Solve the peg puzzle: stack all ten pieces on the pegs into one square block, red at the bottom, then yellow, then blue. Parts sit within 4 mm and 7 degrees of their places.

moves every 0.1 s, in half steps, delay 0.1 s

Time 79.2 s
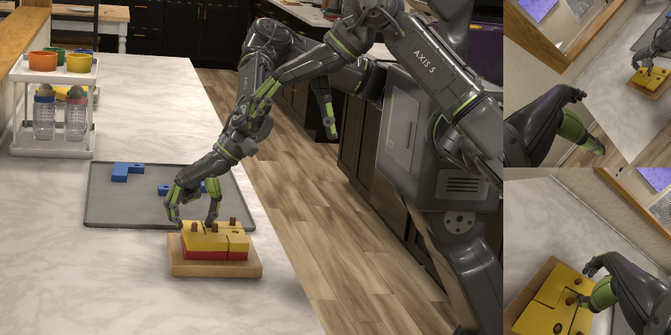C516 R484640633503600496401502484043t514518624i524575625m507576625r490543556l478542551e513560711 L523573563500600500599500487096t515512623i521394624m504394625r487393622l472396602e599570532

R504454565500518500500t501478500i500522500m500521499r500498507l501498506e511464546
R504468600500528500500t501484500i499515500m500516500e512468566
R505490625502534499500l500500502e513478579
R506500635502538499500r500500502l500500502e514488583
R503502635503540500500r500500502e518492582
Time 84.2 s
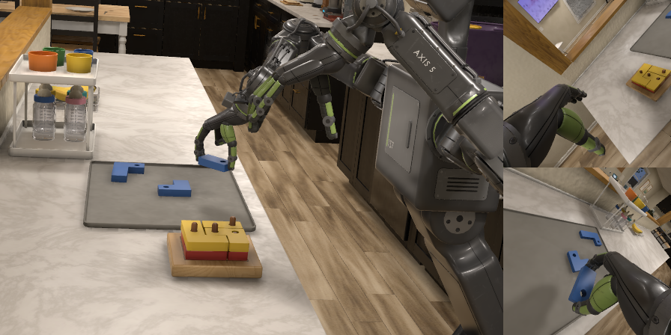C516 R490632716500600501415500553073t515503625i523591625m506591625r490542556l478542551e534565773 L523573563500600500599500487096t515512623i521394624m504394625r487393622l472396602e599570532

R513494423498434501500e492496491
R513496423498434501500e491496489
R514496424498434501500e490494485
R514496424500434500500
R514496422500434500500
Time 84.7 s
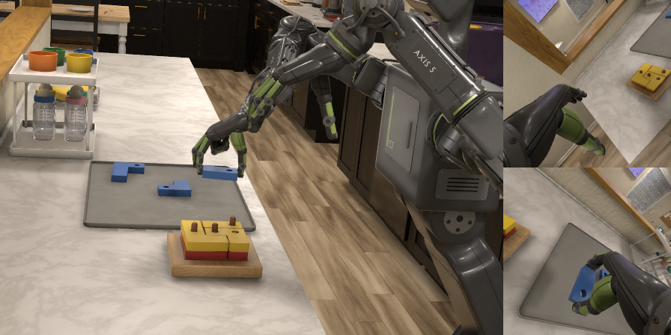C516 R494632695500600501400500494073t515503625i523591625m506591625r490543556l478542551e532563770 L523573563500600500599500487096t515512623i521394624m504394625r487393622l472396602e599571532

R514498422497434500500
R514498424497434500500e482492473
R514496424500434500500
R513494423500434500500
R513496423499432498500
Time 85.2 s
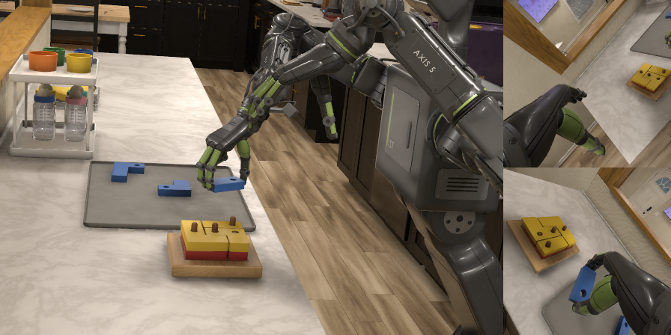C516 R498632673500600501422501437073t515503625i523591625m506591625r490543556l478542551e526561762 L523573563500600500599500487096t515512623i521394624m504394625r487393622l472396602e599570532

R513496423497434500500
R514496424498434501500
R514498424500434500500
R513498426500434500500
R512498431498438501500
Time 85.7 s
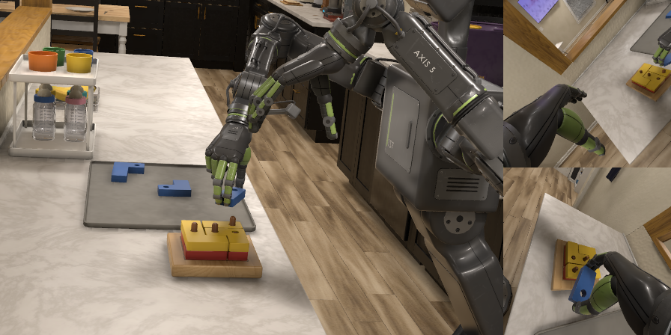C516 R501631652501600501473501404073t515503625i523591625m506591625r490543556l478542551e518561748 L523573563500600500599500487096t515512623i521394624m504394625r487393622l472396602e599570532

R513496441498446501500
R510500460498462501500
R507506478497478500500e489520469
R505508493499490498500
R503504500500496500500
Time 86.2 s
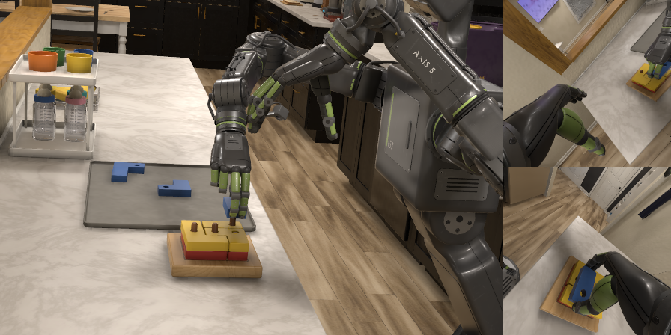C516 R504632638501600500514500401073t515503625i523591625m506591625r490543556l478542551e512571735 L523573563500600500599500487096t515512623i521394624m504394625r487393622l472396602e599571532

hold
hold
R501502504502502499500
R501504504503504497500
R503506503
